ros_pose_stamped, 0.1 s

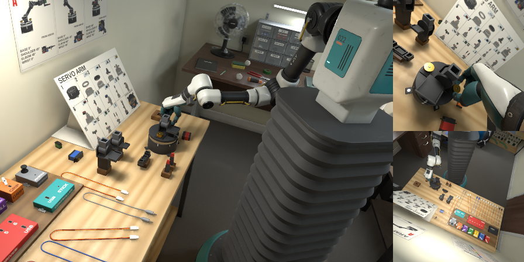R 408 -391 96, 0 -3 -100, 89 -46 2, 9, tips 12 29 124, 17 62 125, 7 44 69, -10 41 63, -21 41 56. Base. Camera 687 617 758, -32 -77 -55, -95 27 17
pose: {position: {x: 0.4078, y: -0.3914, z: 0.0957}, orientation: {x: 0.854, y: 0.521, z: -0.009, w: 0.015}}
gripper: {position: 0.0094}
thumb: {thumb_x: 0.0124, thumb_y: 0.0288, thumb_z: 0.1241}
index: {index_x: 0.0172, index_y: 0.0621, index_z: 0.1254}
middle: {middle_x: 0.0069, middle_y: 0.0442, middle_z: 0.0693}
ring: {ring_x: -0.0100, ring_y: 0.0410, ring_z: 0.0627}
little: {little_x: -0.0215, little_y: 0.0406, little_z: 0.0563}
base: {forward: 0.0000, left: 0.0000, turn_left: 0.000}

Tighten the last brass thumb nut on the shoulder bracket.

pose: {position: {x: 0.4076, y: -0.3913, z: 0.0960}, orientation: {x: 0.854, y: 0.520, z: -0.009, w: 0.015}}
gripper: {position: 0.0088}
thumb: {thumb_x: 0.0153, thumb_y: 0.0273, thumb_z: 0.1242}
index: {index_x: 0.0154, index_y: 0.0645, index_z: 0.1254}
middle: {middle_x: 0.0069, middle_y: 0.0442, middle_z: 0.0685}
ring: {ring_x: -0.0101, ring_y: 0.0409, ring_z: 0.0619}
little: {little_x: -0.0212, little_y: 0.0406, little_z: 0.0564}
base: {forward: -0.0002, left: 0.0000, turn_left: -0.001}
